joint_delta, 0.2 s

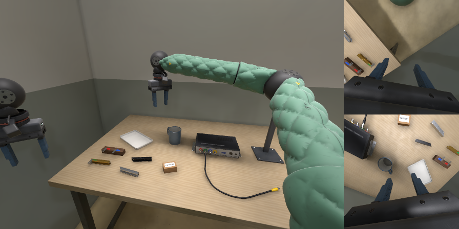R joints 115 53 -101 94 -75 97 -142, 808 -364 1056, 2 1 -100, -3 100 1, 51. L joints 101 44 -86 111 100 -97 67, 706 148 983, 1 0 -100, 2 100 0, 68. Torso joints 497. Camera 143 -48 1294, 80 -47 -38, -50 -87 0

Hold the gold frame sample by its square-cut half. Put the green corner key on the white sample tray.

R490488507537494462503489 L496475501479483509472464 T501
